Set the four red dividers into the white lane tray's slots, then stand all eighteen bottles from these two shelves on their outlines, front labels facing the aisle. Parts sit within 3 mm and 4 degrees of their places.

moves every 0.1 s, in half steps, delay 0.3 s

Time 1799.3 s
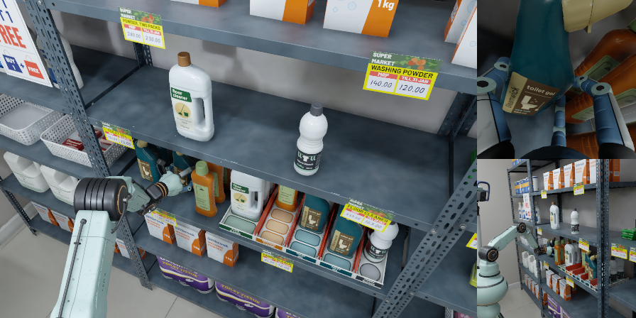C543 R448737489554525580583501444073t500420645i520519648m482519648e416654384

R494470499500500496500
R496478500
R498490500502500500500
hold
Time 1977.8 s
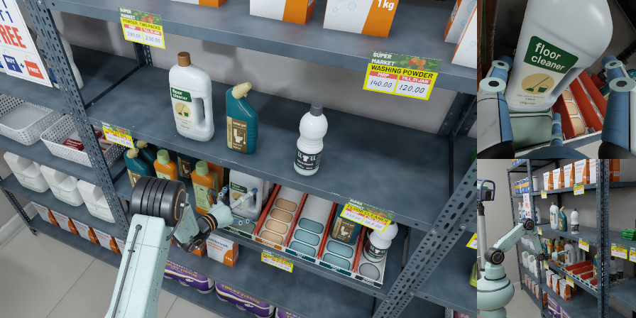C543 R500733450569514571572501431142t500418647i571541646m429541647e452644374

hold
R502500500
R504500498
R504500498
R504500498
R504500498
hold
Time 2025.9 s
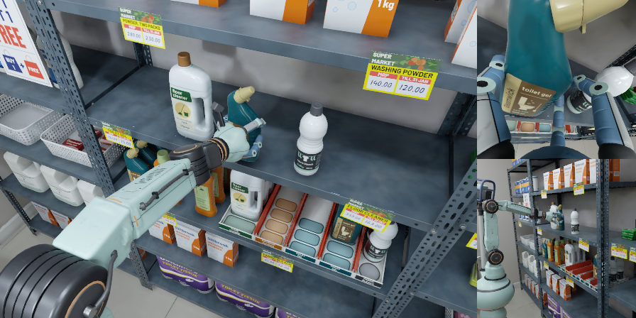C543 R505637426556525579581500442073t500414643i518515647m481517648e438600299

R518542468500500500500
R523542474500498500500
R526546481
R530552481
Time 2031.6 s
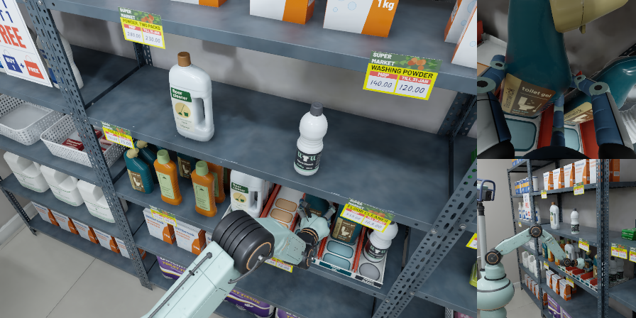C543 R571736439550526583586499449073t500414643i518515647m481516648e498651354

Rt500494498i511505499m488505500
Rt500494498i511503498m488504499
R500504498500500500500t500491495i512505499m487506499
Ri510506501m491505500
Rt500493496i507504501m494503500
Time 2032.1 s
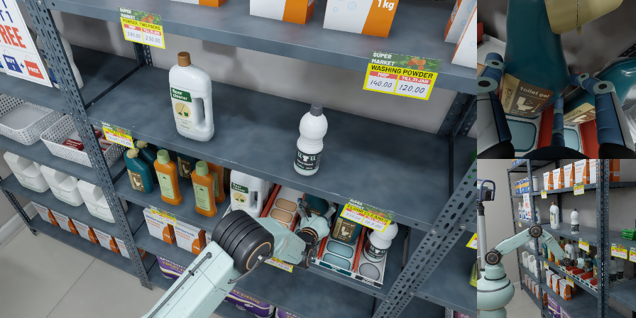C543 R571735439550526583586499449089t500407641i525519647m473520648e498651354

Rt500499500i504501500m497500500
Rt500503502
Rt500505503m499498499
Rt500505503i501499500
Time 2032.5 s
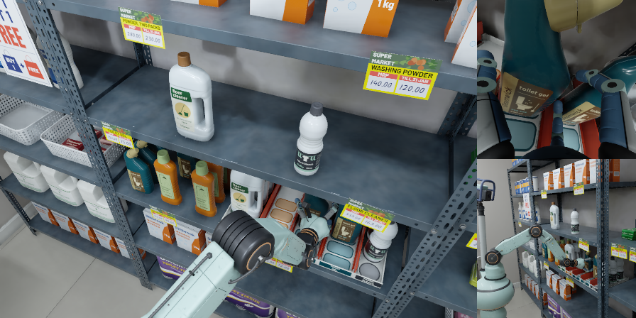C543 R571735439550526583586499449109t500399636i535523647m463525647e498651354

Rt500504502
Rt500502501m499500500
R498498498
R492498483
R484500466
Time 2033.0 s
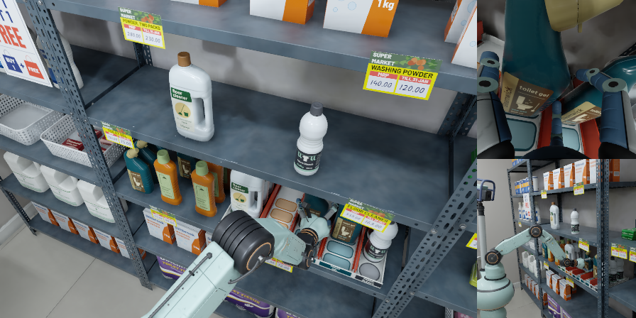C543 R571736439550526583586499449106t500404640i537522647m462522646e498651354

R477500457
R470500459
R454498465502500498500
R434496475504498498500
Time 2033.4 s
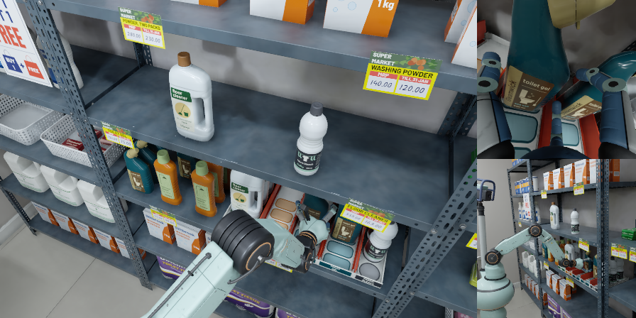C543 R569735435550526583586499449106t500405641i537522647m461523647e498649352

R415496487506498499500
R404496498506498499500
R403496505504498498500
R407498508504498498500
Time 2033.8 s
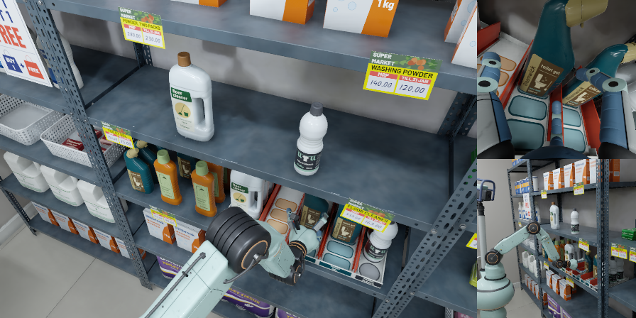C543 R560735428550524583586499449106t500405640i537522647m461523647e495644351

R409496508504496498500
R410496510504496498500
R404498512504498498500
R398498513504498496500
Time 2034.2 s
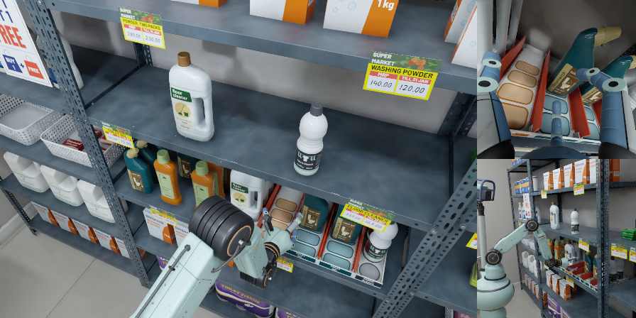C543 R537734428549520585587500450106t500405640i537522647m461523647e486640355

R396496513506496497500
R396496513506496499500
R398496511506496499500
R398496511506496497500
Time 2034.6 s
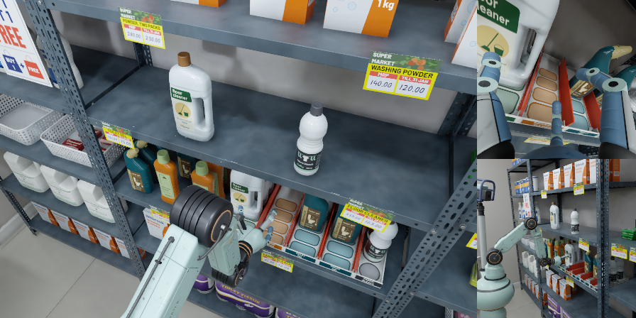C543 R516733430548517586588500452106t500405640i537522647m461523647e476638362

R398498513506498497500
R396498513506498499500
R396498513506496499500
R398496513506496497500
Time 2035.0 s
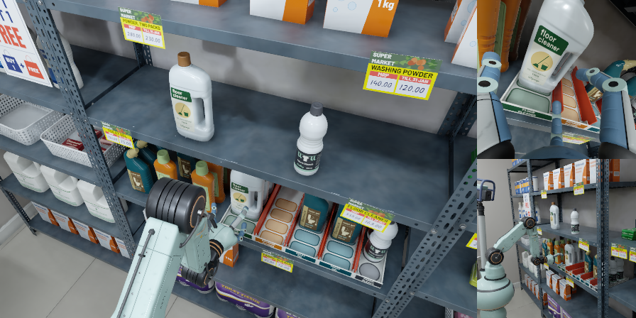C543 R493732433545512588589501454106t500405640i537522647m461523647e462639369

R398496513508498497500
R396496513508498499500
R400498511506496499500
R410496510504496498500
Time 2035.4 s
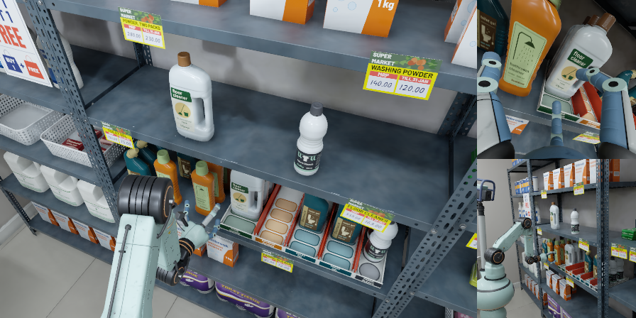C543 R470732436544507590590502456106t500405640i537522647m461523647e444641374

R431496509504498498500
R453498505
R477500504502498500500
hold
